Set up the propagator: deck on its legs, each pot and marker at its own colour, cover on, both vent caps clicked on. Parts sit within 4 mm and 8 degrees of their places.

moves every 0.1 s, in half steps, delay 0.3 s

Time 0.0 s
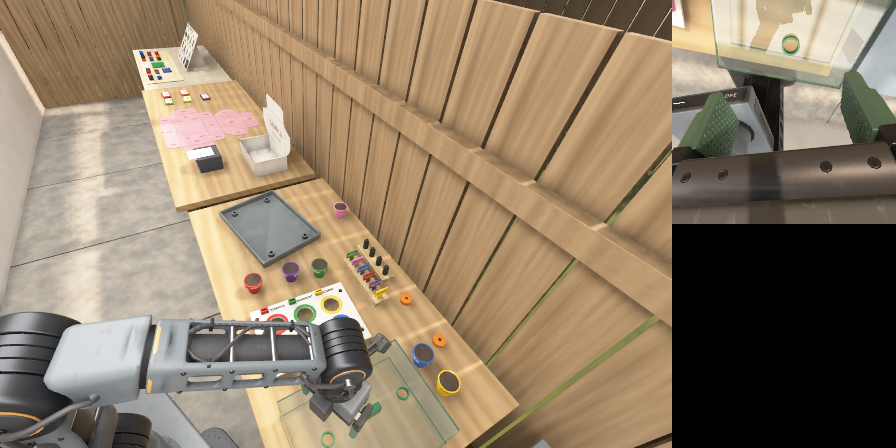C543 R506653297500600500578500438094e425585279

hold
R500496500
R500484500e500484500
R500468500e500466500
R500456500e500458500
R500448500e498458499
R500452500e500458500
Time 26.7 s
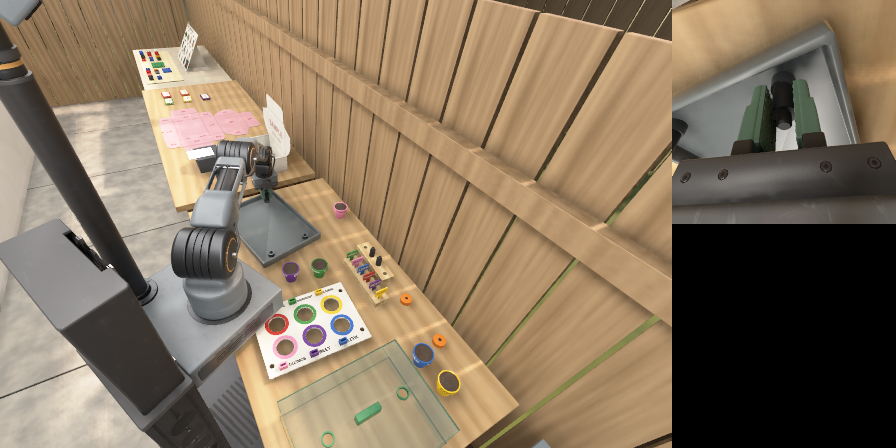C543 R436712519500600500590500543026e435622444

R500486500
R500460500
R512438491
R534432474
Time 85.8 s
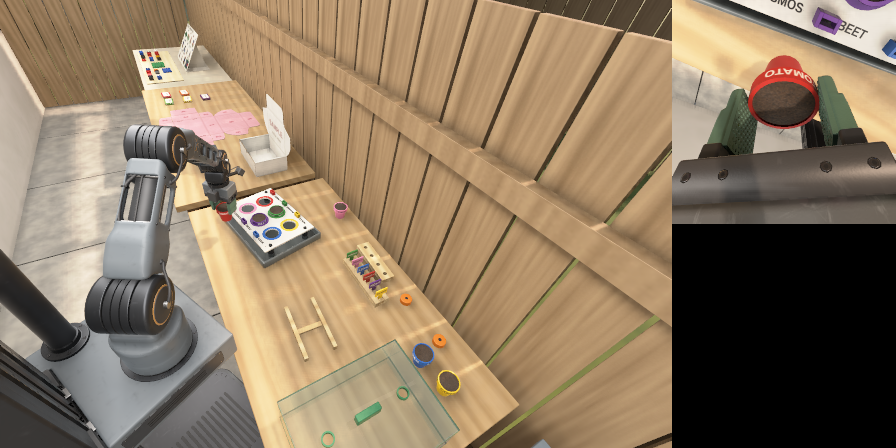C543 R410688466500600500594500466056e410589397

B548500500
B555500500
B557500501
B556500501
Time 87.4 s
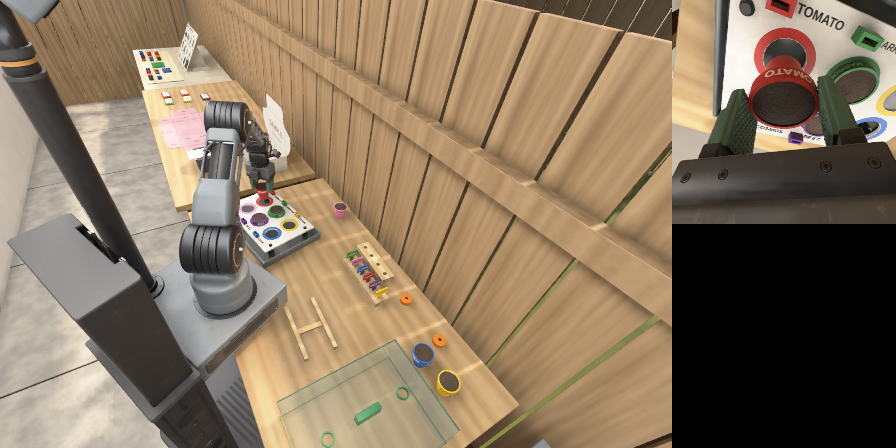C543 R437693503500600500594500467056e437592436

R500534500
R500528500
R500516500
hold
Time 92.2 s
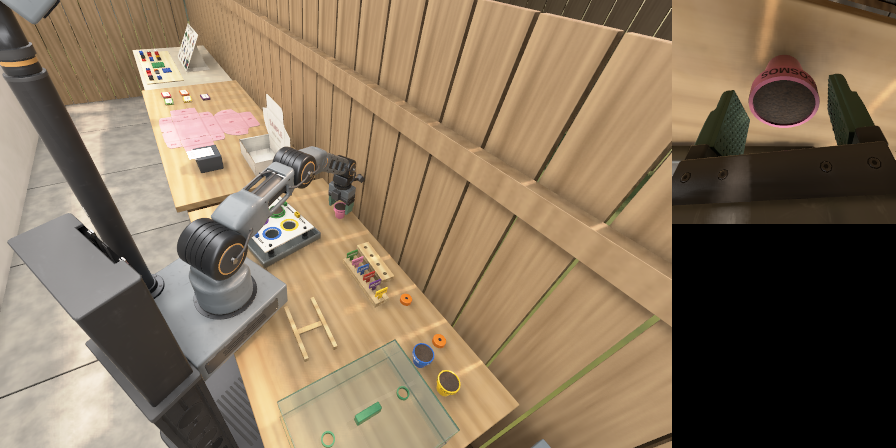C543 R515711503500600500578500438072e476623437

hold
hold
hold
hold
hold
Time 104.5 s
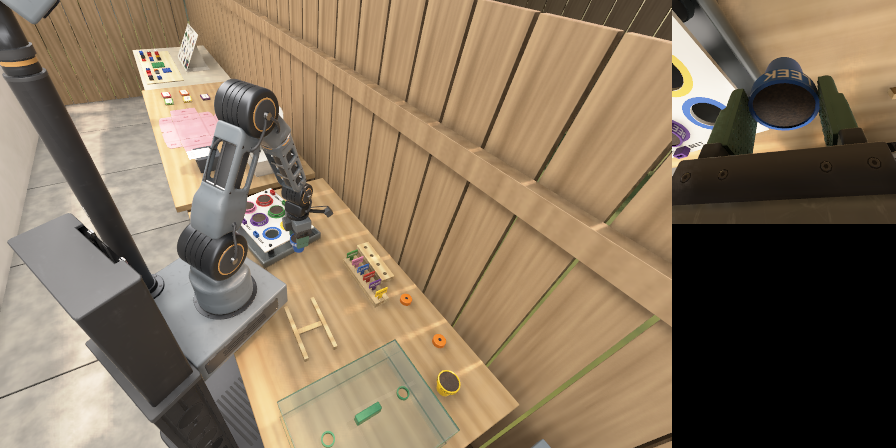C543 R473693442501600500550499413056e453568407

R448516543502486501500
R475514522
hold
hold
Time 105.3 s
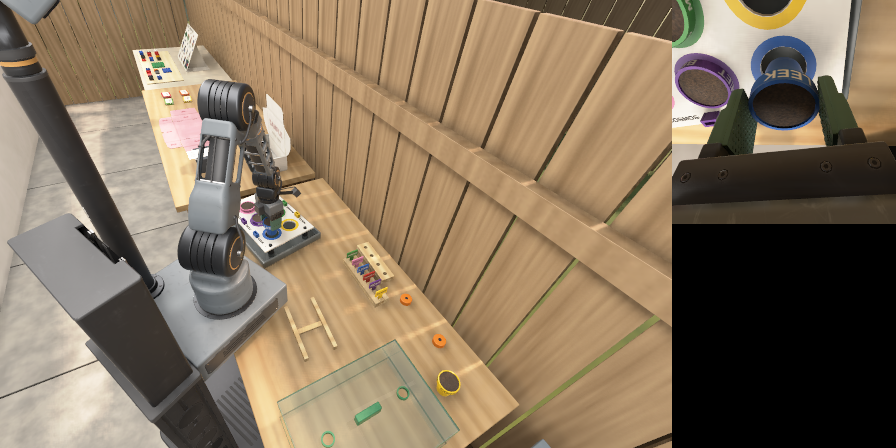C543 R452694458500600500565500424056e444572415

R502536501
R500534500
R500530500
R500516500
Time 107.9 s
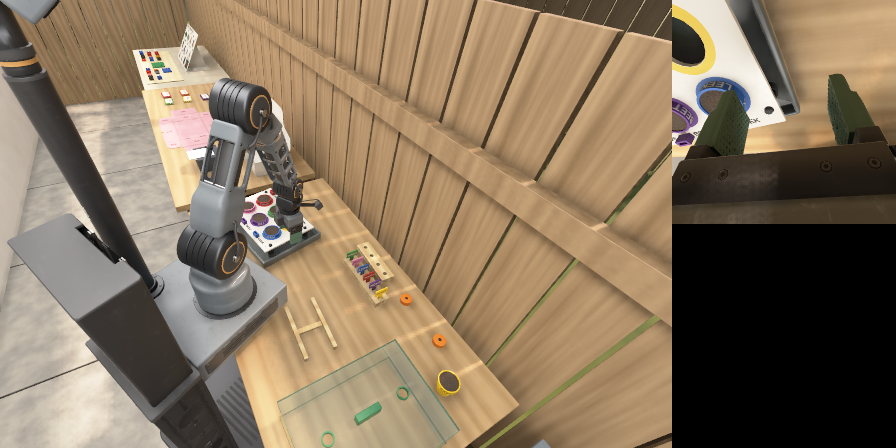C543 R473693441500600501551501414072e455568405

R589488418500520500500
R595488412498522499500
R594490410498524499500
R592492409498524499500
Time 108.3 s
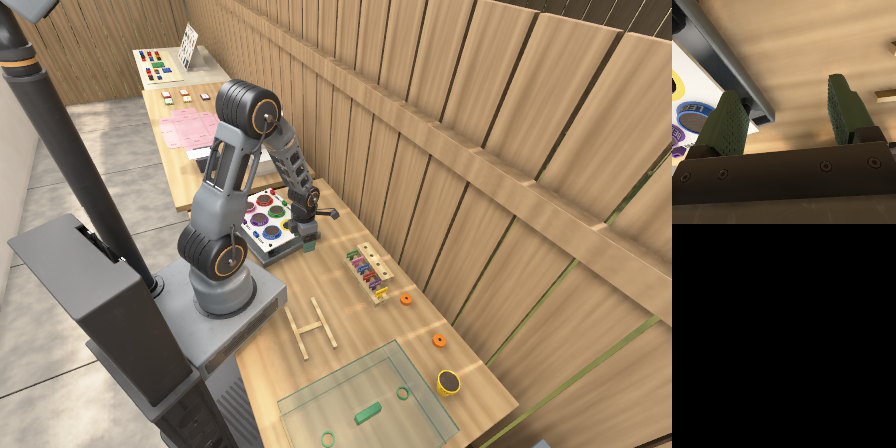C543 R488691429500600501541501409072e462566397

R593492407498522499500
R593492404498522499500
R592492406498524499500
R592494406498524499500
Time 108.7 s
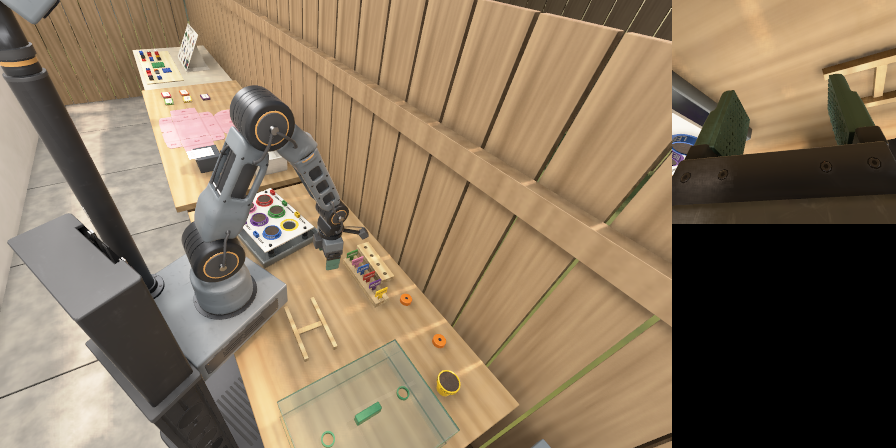C543 R509689409500600501525501403072e470567387

R590494405498524499500
R591494403498522499500
R591494403498522499500
R591494403498524499500
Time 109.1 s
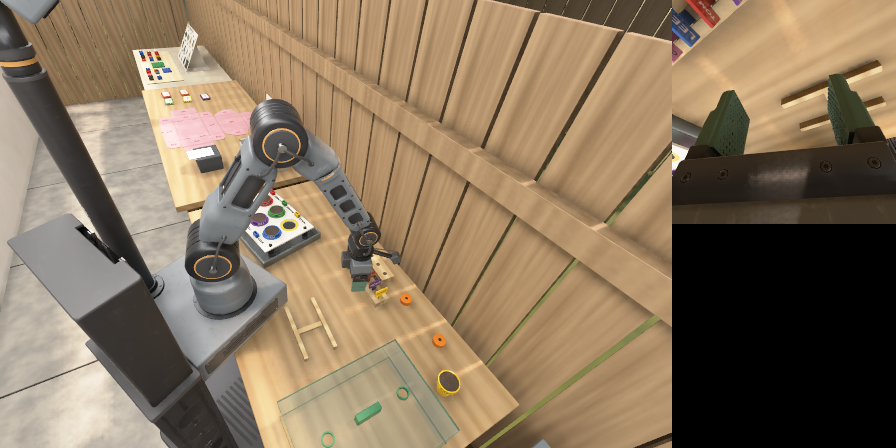C543 R529687389500600500507500400072e479570378

R591494403500524500500
R590494405500524500500
R590498405498522499500
R590504405499522497500
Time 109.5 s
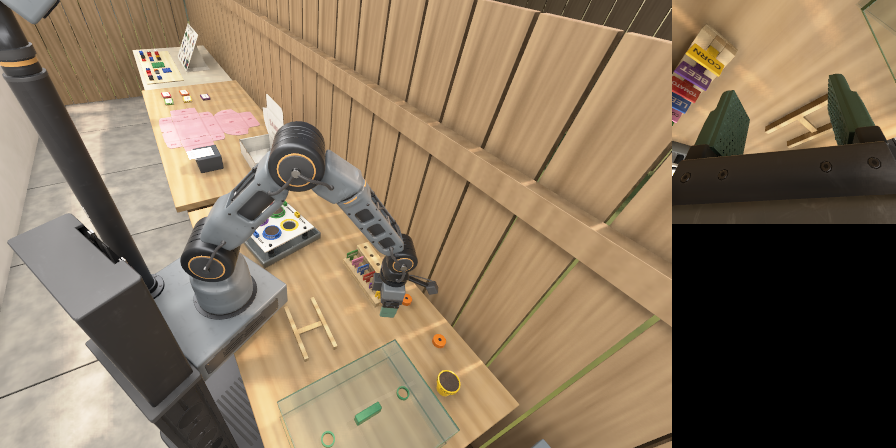C543 R549685368500600500490500401072e489578368

R590512405499524497500
R585528409498522499500
R576550420498520499500
R557564441498516499500
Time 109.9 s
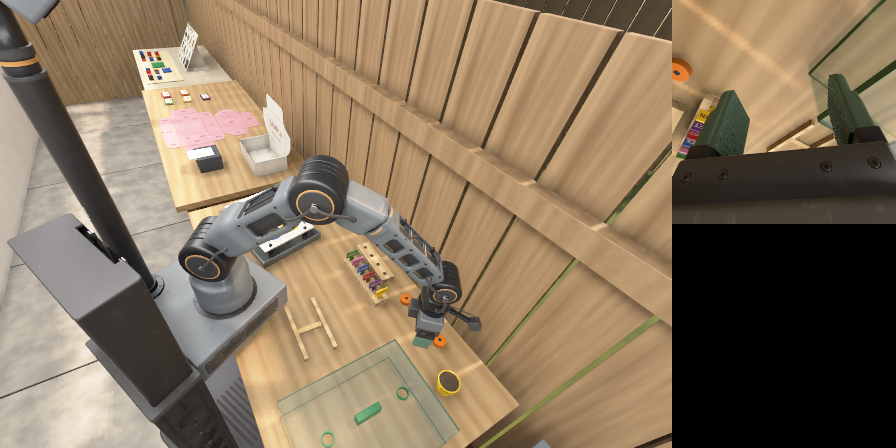C543 R568685347500600501473501404072e500591358

R533564469
R513546489
R505522499
R502506501501502498500
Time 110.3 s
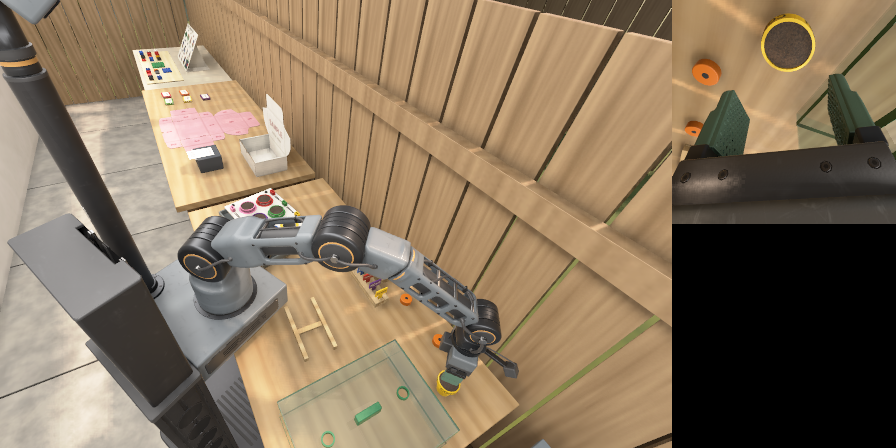C543 R583696332500600500460500408072e509612351

hold
R500500500500500500500
hold
hold
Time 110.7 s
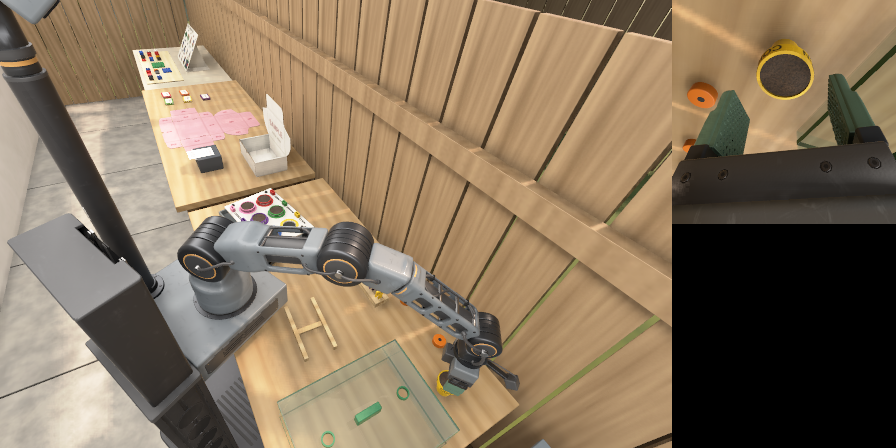C543 R584700331500600500460501409072e510614351

R500520500
R500542500
R500550500
R500542500
R498526499
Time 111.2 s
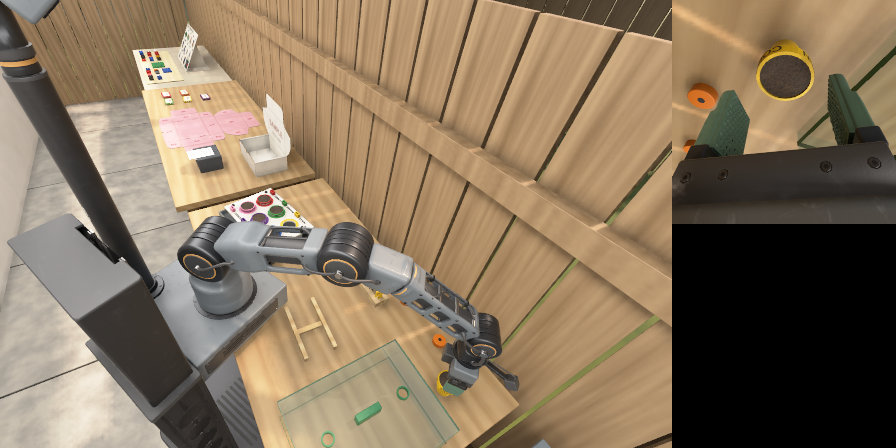C543 R584703331500600500460500408072e510617351

hold
hold
hold
R500500500500500500479
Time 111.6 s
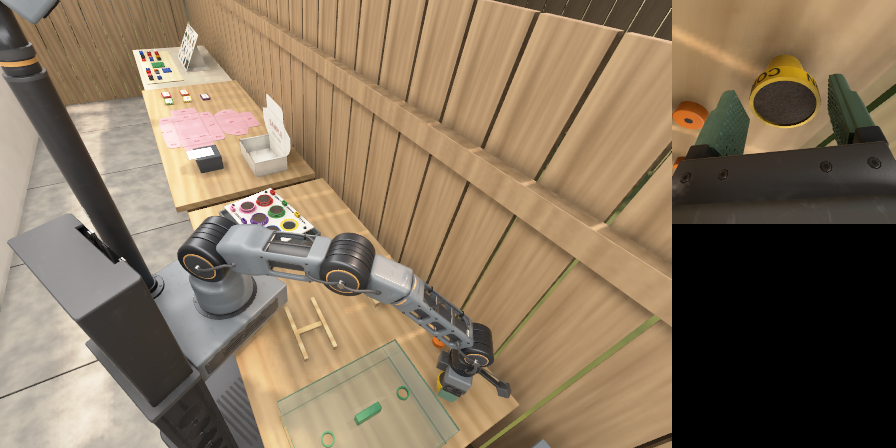C543 R584711331500600500460500408072e511621350

hold
hold
hold
hold
hold
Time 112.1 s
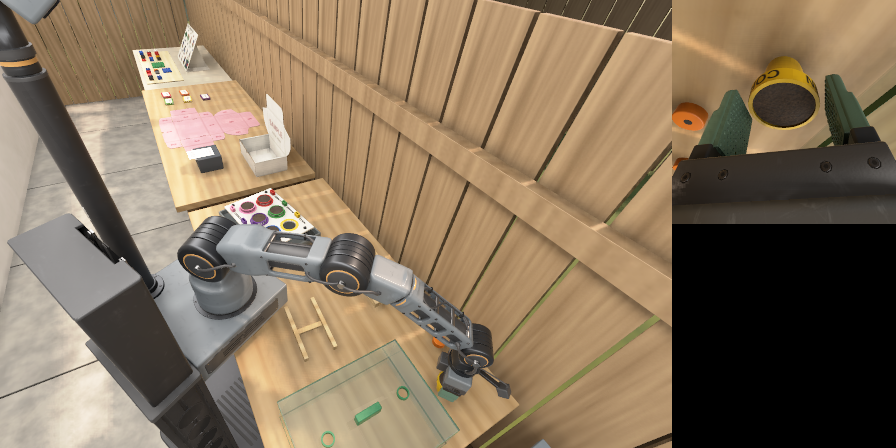C543 R584711331500600500460500408058e511621350

R500488500
R500468500500500500495
R490456513500498500500
R471462536500492500500
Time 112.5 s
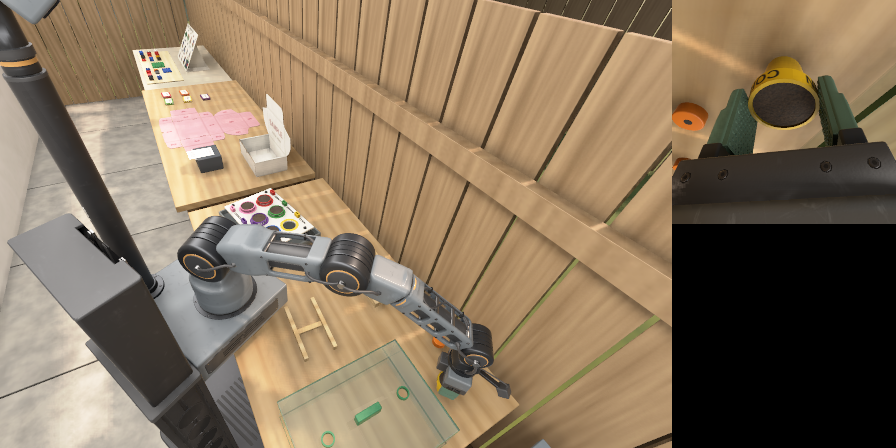C543 R584710331500600500460500408056e511621350

R451470562500486500500
R433478584500480500500
R422482595500478500500
R418486600499478502500
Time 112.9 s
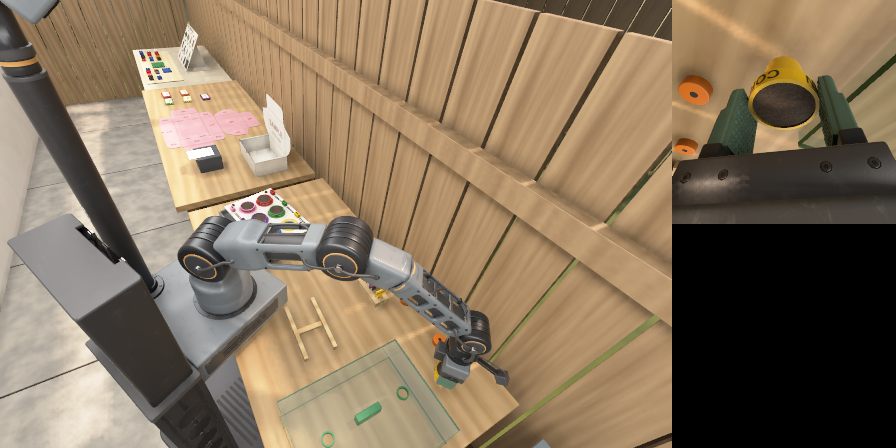C543 R578702338501600500465500406056e508607354

R417488602501478503500
R417490602502476501500
R417490602502476501500
R418490600501478503500
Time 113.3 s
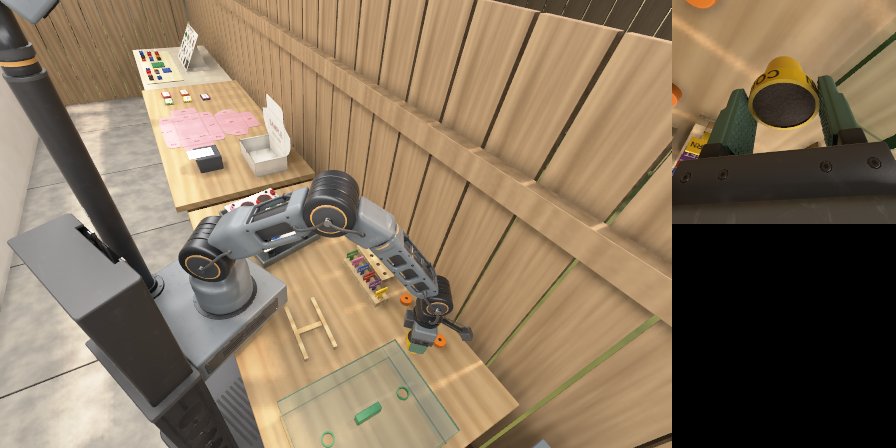C543 R560699359501600500481500402056e500589365

R418490600501478503500
R418488600500476500500
R419488603500476500500
R419490603502476501500
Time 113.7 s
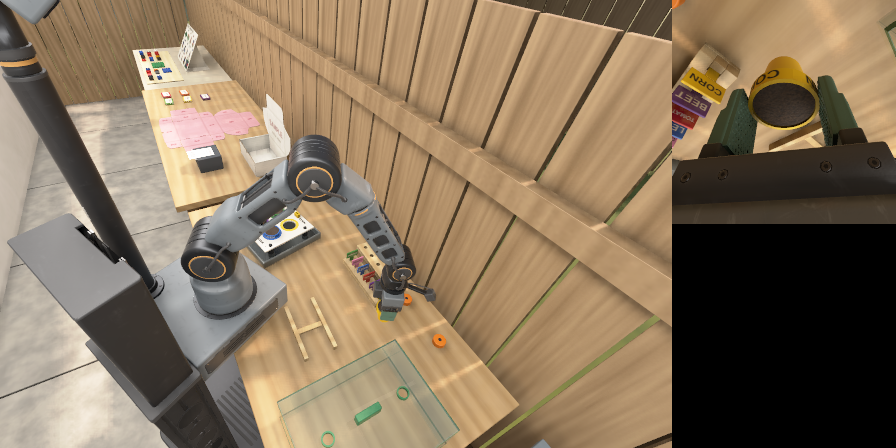C543 R542697381500600500499500400056e490579376

R420490601502478501500
R418490600502478501500
R417490602502476501500
R419488603501476503500
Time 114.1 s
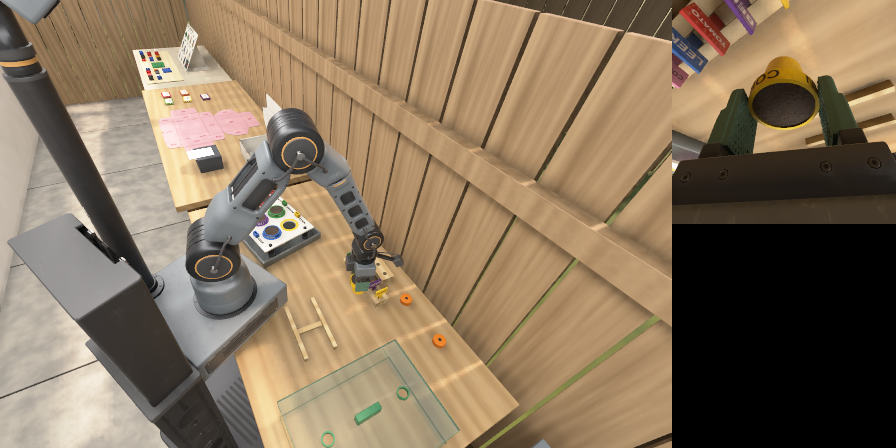C543 R523694403501600500516500401056e480573387

R419488603499476502500
R419490603500478500500
R419490603502478501500
R421488604502476501500
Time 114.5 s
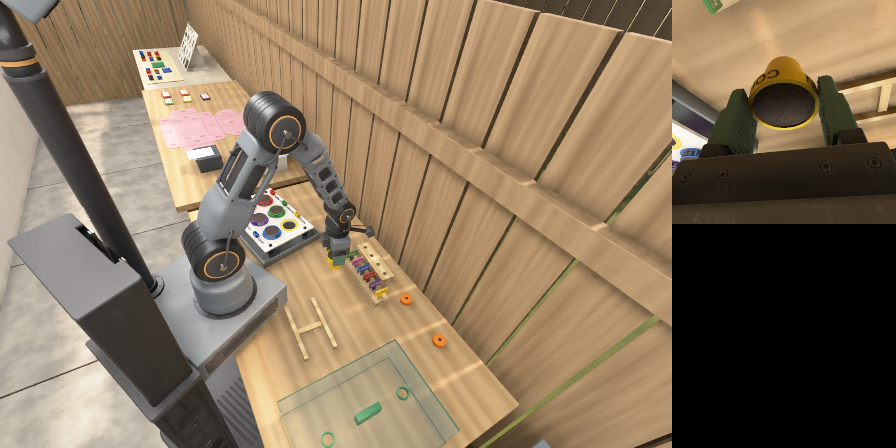C543 R505692425500600499534499406056e469570397

R421490604502476501500
R419492603502478501500
R419496603501478503500
R420506601501478503500
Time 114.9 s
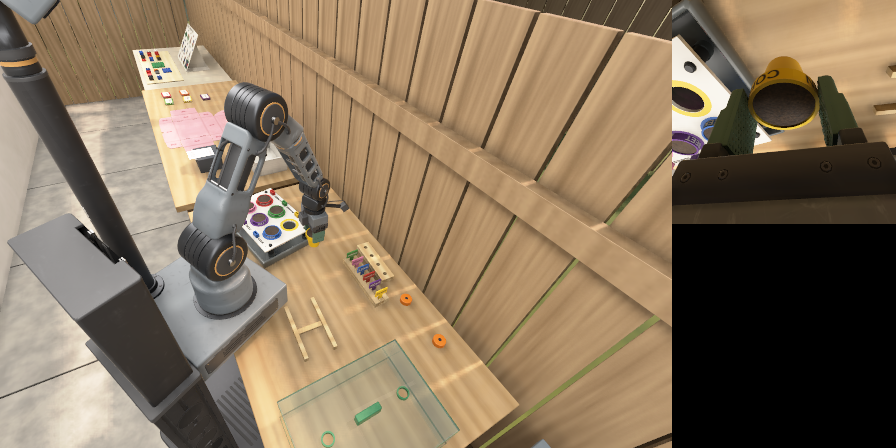C543 R486689446501600500549500413056e460570406

R435518585500480500500
R456530558500488500500
R477528530502494501500
R493514512
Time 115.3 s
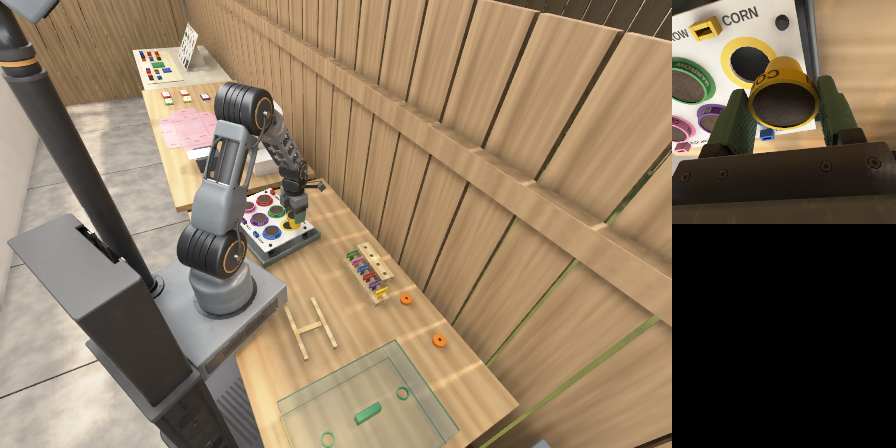C543 R469691466500600500563500422056e452574416

R500502504
hold
hold
hold
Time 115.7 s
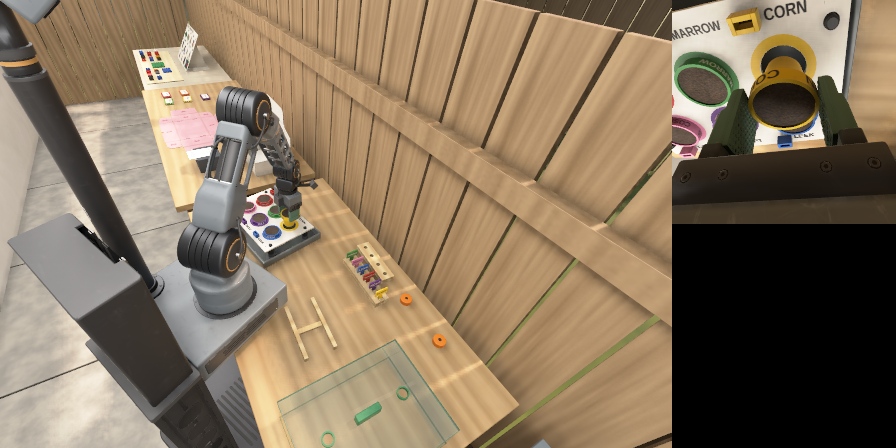C543 R466694470500600501565500424056e452577420

R500514500
R500528500
R500536500
R500536500
R500536500
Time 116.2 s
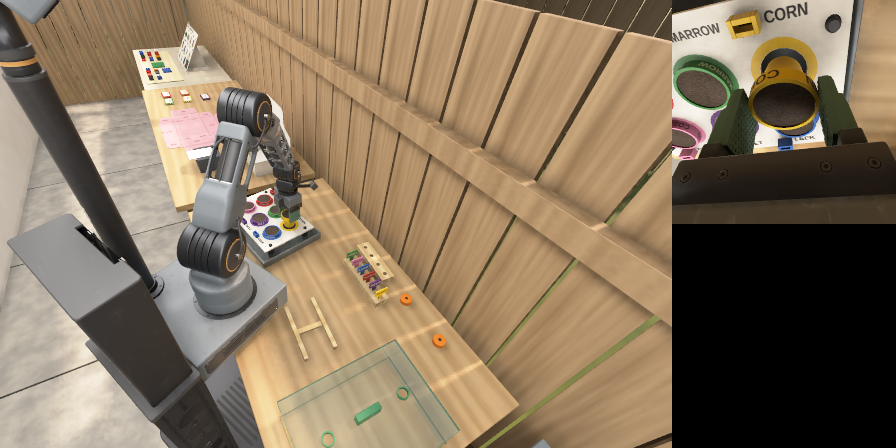C543 R466697470500600500565500424056e452579422

R500530500
R500516500
hold
hold
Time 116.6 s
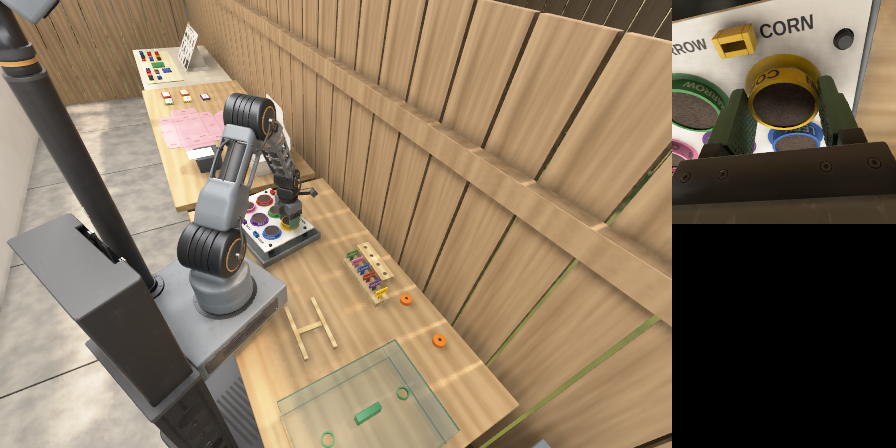C543 R466705470500600500565500424056e453584427

R500500500500500500510
R500500500500500500508
hold
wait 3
R501496498
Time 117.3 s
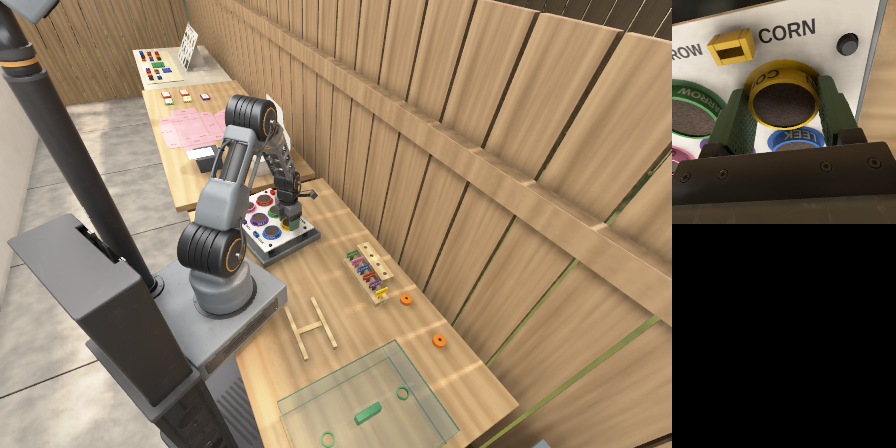C543 R466706470500600500565500424058e453584427

R504474498500498500500
R510452495500494500500
R532442482500478500500
R556444469500462500500
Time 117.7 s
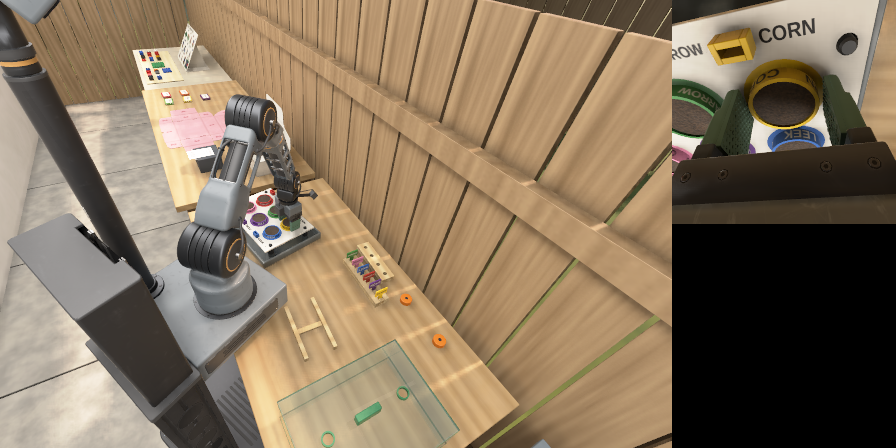C543 R466705470500600500565500424064e453582425

R582462454499446502500
R597486444497434501500
R603506441498428499500
R604518439501428498500
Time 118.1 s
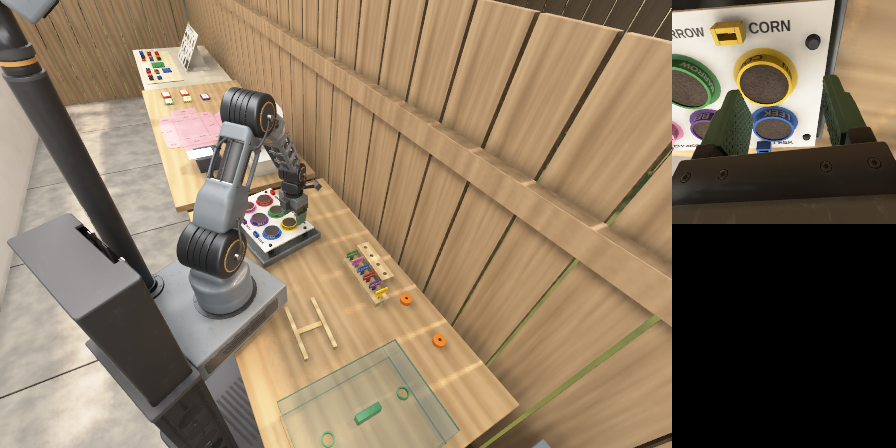C543 R475693465500600501579501439064e457575416

R604524439501430498500
R606526440498430499500
R602528443498430499500
R596526446500434500500
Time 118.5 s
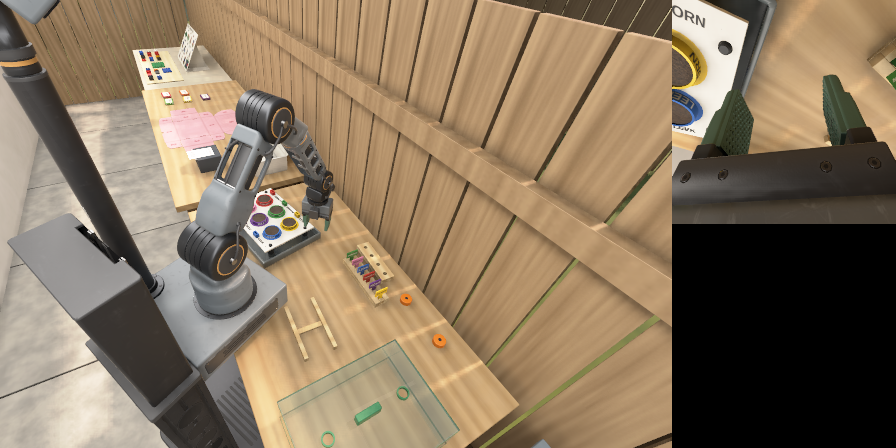C543 R498694453499600501599501488064e469577411

R575520457501448498500
R551516470499464497500
R525510485498480499500
R509502496
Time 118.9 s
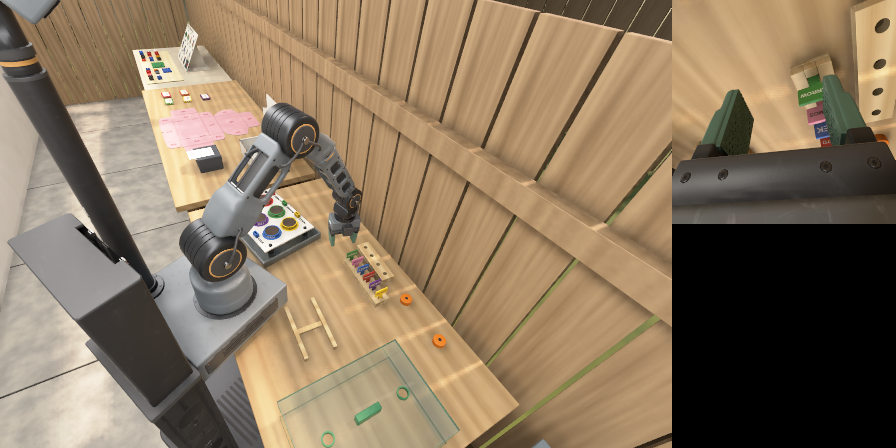C543 R520699441499600501593501537064e482583407

hold
hold
R500518500
R500536500
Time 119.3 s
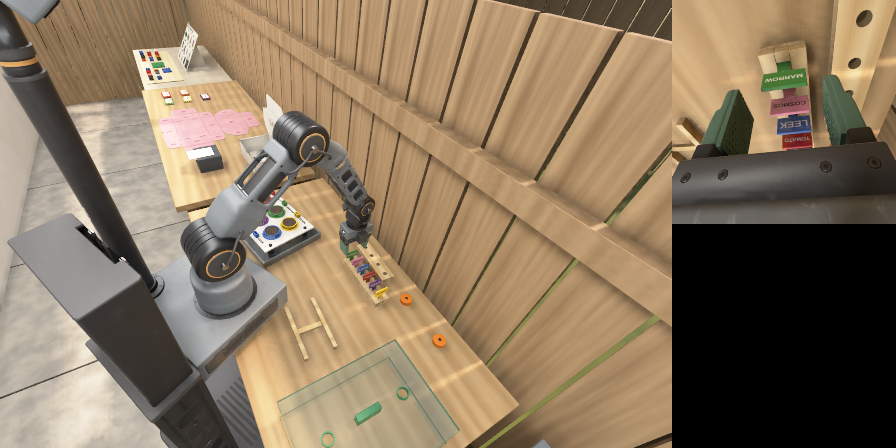C543 R525701438500600500587500548064e484584406

R500542500501502498500
R499536502
R500520500
R500506500
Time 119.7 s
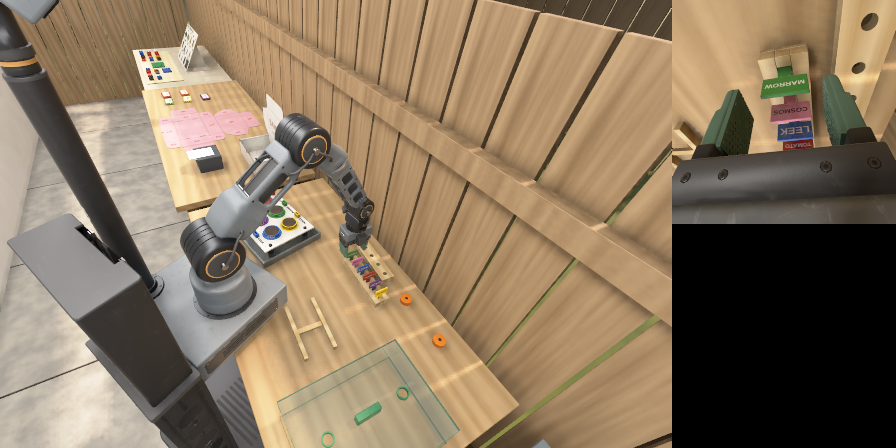C543 R525706438500600500588500548064e486588408

R500500500
hold
R500500500500500500476
hold
